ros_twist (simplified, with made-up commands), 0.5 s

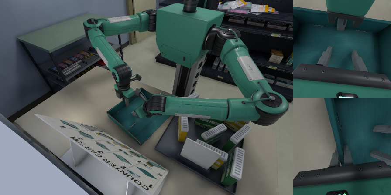R 556 -18 17, 1 -2 -100, 0 100 -2, 10. L 547 69 18, -4 -66 -75, -100 6 0, 54. Base. Camera 874 441 617, -51 -48 -71, -68 73 -1

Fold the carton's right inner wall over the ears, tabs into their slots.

right_twist: {linear: {x: 0.001, y: 0.000, z: 0.001}, angular: {x: -0.01, y: 0.00, z: 0.01}}
right_gripper: {position: 0.007}
left_twist: {linear: {x: 0.000, y: 0.000, z: 0.000}, angular: {x: 0.00, y: 0.00, z: 0.00}}
left_gripper: {position: 0.054}
cmd_vel: {linear: {x: 0.000, y: 0.000}, angular: {z: 0.000}}
